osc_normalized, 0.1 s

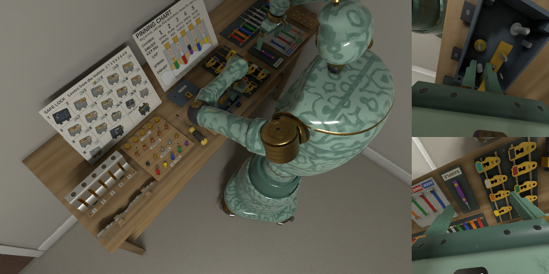R 381 -294 1044, 0 0 -100, 15 99 0, 110. L 373 -32 885, -1 0 -100, 99 15 -1, 17. Base. Camera 28 653 1950, 25 -37 -89, -78 -63 4

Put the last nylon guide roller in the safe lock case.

[0.000, 0.000, 0.000, 0.000, 0.000, 0.000, -1.00, 0.000, 0.000, 0.050, 0.000, 0.000, 0.000, 0.69, 0.000, 0.000, 0.000]
